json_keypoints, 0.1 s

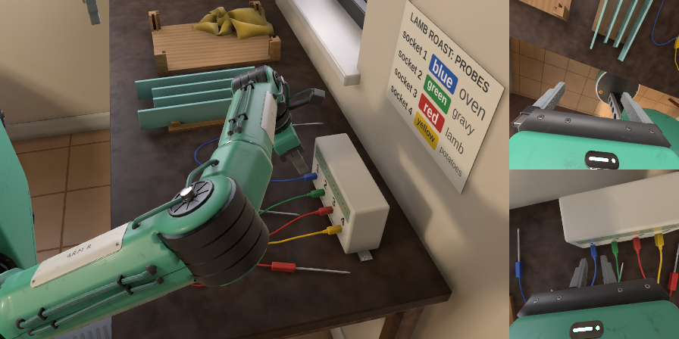R 678 -69 88, 42 -8 -90, -18 -98 0, 26. L 372 383 288, 0 0 -100, 0 -100 0, 110. Camera 311 -709 748, 28 68 -68, 92 -39 0
{"right": {"points": [627.5, -59.2, 196.6, 682.2, -46.0, 88.2, 674.1, -91.1, 88.3]}, "left": {"points": [372.7, 383.4, 407.5, 372.4, 318.2, 287.6, 372.3, 448.2, 287.4]}}

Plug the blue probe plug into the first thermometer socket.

{"right": {"points": [594.2, -53.1, 235.5, 652.2, -20.4, 126.9, 637.2, -104.4, 127.1]}, "left": {"points": [372.7, 383.6, 407.3, 372.5, 318.4, 287.4, 372.4, 448.4, 287.2]}}
